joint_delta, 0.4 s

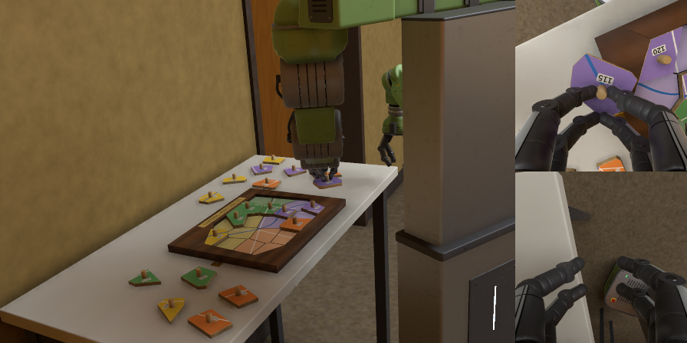R joints 25 -13 80 38 131 133 -99, 477 -386 68, 0 0 -100, -91 -41 0, 36, tips 18 -26 147, 18 26 147, -18 26 146, -18 -25 146. L joints -36 34 17 60 122 145 74, 522 -127 80, 0 0 -100, -10 100 0, 8, tips 18 12 146, 18 -11 146, -18 -7 146, -18 4 146. Torso joints 704. Base. Camera -782 805 657, 83 -46 -32, -51 -86 -10

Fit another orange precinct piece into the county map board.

R502502498499501499499500t500501499i500501500m500500500r500500500 L499504497497501498503492t500494498i500509496m500509496r500490495 B497465555
